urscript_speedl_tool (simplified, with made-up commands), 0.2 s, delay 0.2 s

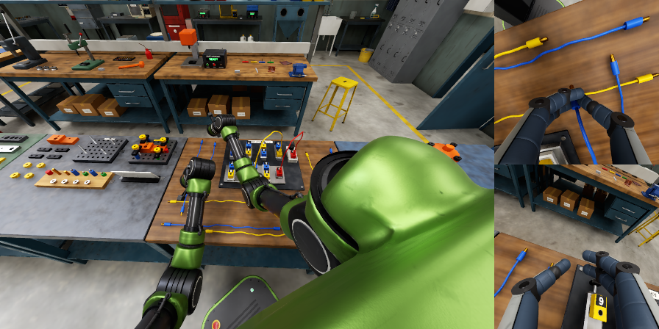R -162 584 794, -1 59 81, 91 -33 24, 17, tips 0 -18 145, 12 17 146, -12 16 146. L -216 650 367, 0 100 -7, -91 3 41, 0, tips 0 9 145, 12 2 143, -12 -13 146. Base. Head -38 48. Camera 732, 0 75 66, 100 0 0

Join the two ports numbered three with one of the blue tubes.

right: speedl(in_tool([-0.077, -0.091, 0.072, -0.07, 0.20, -0.03]), a=5)
right: rq_move(219)
right: set_thumb([0.000, 0.000, 0.000])
right: set_index([0.000, 0.000, 0.000])
right: set_middle([0.000, 0.000, 0.000])
left: speedl(in_tool([0.000, 0.000, 0.000, 0.00, 0.00, 0.00]), a=5)
left: rq_move(255)
left: set_thumb([0.000, 0.000, 0.000])
left: set_index([0.000, 0.000, 0.000])
left: set_middle([0.000, 0.000, 0.000])
set_base([0.000, 0.000, 0.00])
set_head([0.00, 0.00])
